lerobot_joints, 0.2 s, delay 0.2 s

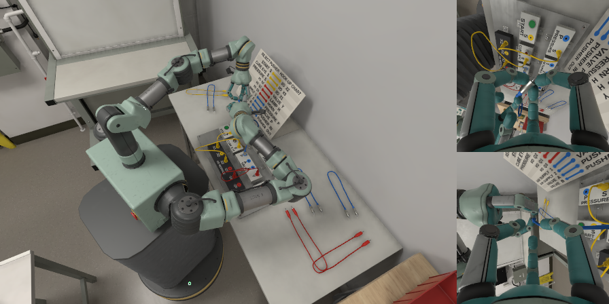R joints 80 31 -74 123 -161 67 60, 549 49 263, 64 66 -39, -54 3 -84, 29, tips 0 -23 146, 20 11 147, -19 11 146. L joints 101 10 -92 41 -113 132 11, 593 88 226, -26 -19 -95, 87 38 -31, 11, tips 0 12 130, 14 -7 131, -11 -5 131. Torso joints 329. Base. Camera -60 -489 1044, 41 40 -82, 71 -71 0
{"right_j1.pos": 79.7, "right_j2.pos": 30.5, "right_j3.pos": -73.6, "right_j4.pos": 122.8, "right_j5.pos": -160.8, "right_j6.pos": 67.4, "right_j7.pos": 59.8, "right_grip.pos": 20, "right_thumb_x.pos": 0.0, "right_thumb_y.pos": -22.6, "right_thumb_z.pos": 146.4, "right_index_x.pos": 20.0, "right_index_y.pos": 11.4, "right_index_z.pos": 146.9, "right_middle_x.pos": -18.8, "right_middle_y.pos": 11.0, "right_middle_z.pos": 146.1, "left_j1.pos": 101.3, "left_j2.pos": 9.9, "left_j3.pos": -92.4, "left_j4.pos": 40.9, "left_j5.pos": -113.1, "left_j6.pos": 132.1, "left_j7.pos": 10.7, "left_grip.pos": 8, "left_thumb_x.pos": 0.0, "left_thumb_y.pos": 12.3, "left_thumb_z.pos": 130.3, "left_index_x.pos": 14.2, "left_index_y.pos": -7.2, "left_index_z.pos": 130.8, "left_middle_x.pos": -11.2, "left_middle_y.pos": -5.5, "left_middle_z.pos": 130.8, "t1.pos": 328.6, "forward.pos": 0.0, "left.pos": 0.0, "turn_left.pos": 0.0}

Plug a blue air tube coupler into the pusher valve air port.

{"right_j1.pos": 79.5, "right_j2.pos": 30.4, "right_j3.pos": -73.6, "right_j4.pos": 122.6, "right_j5.pos": -160.8, "right_j6.pos": 67.2, "right_j7.pos": 59.7, "right_grip.pos": 21, "right_thumb_x.pos": 0.0, "right_thumb_y.pos": -22.3, "right_thumb_z.pos": 146.4, "right_index_x.pos": 20.7, "right_index_y.pos": 13.0, "right_index_z.pos": 146.9, "right_middle_x.pos": -18.7, "right_middle_y.pos": 10.8, "right_middle_z.pos": 146.2, "left_j1.pos": 101.3, "left_j2.pos": 9.8, "left_j3.pos": -92.4, "left_j4.pos": 40.9, "left_j5.pos": -113.1, "left_j6.pos": 132.2, "left_j7.pos": 10.7, "left_grip.pos": 0, "left_thumb_x.pos": 1.0, "left_thumb_y.pos": 10.4, "left_thumb_z.pos": 129.6, "left_index_x.pos": 1.6, "left_index_y.pos": -0.5, "left_index_z.pos": 121.8, "left_middle_x.pos": -4.4, "left_middle_y.pos": -6.6, "left_middle_z.pos": 127.2, "t1.pos": 328.6, "forward.pos": 0.0, "left.pos": 0.0, "turn_left.pos": 0.0}
